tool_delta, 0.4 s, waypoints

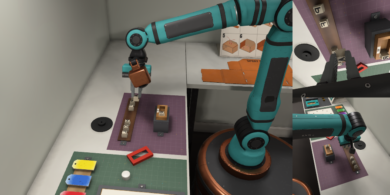R -47 615 879, -4 95 -30, 99 1 -10, 17. Camera 735, -1 58 81, 100 1 0

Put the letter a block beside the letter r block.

R469594503499500500494
